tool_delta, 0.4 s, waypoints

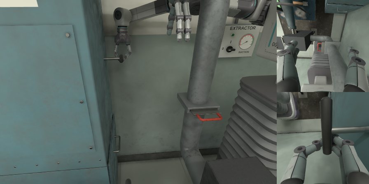R -93 245 906, -2 99 -13, -99 -4 -10, 0, tips 0 -1 139, 12 11 145, -12 8 144. L 121 61 542, 0 100 0, -9 0 100, 126, tips 0 75 145, 12 -74 147, -12 -74 147. Camera 1331, 0 45 89, 100 1 0

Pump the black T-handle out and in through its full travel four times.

R500438481525500504500t500516491i500478490m500482492 L497499499500500500500
